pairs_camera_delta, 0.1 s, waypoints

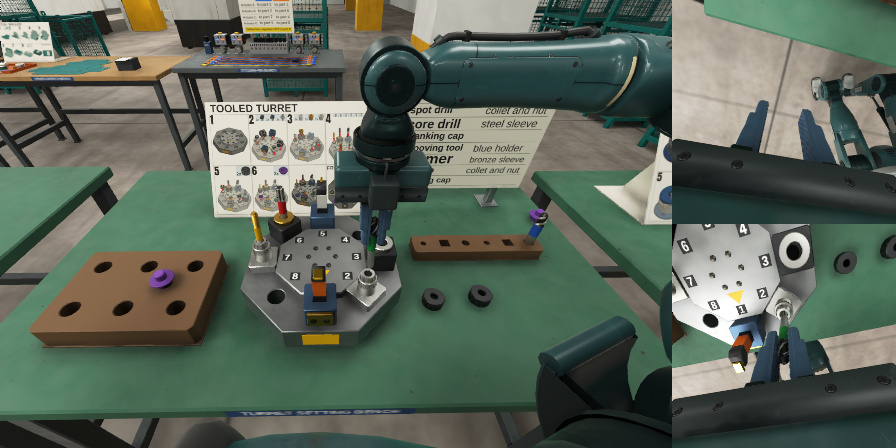R 54 15 416, 0 76 65, 100 -1 1, 11. L -461 170 247, 0 77 64, 100 -1 2, 36. Base. Head -22 40. Camera 505, 0 -76 -64

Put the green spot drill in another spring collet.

R: position x=-1 y=+6 z=+5 rotation rx=-0.2 ry=-0.4 rz=+0.0 grip=-11 | L: position x=+0 y=+0 z=+0 rotation rx=+0.3 ry=+0.3 rz=+0.2 | base forward=+0 left=+0 turn_left=+0.0 | head pan=+0.7 tilt=-0.5
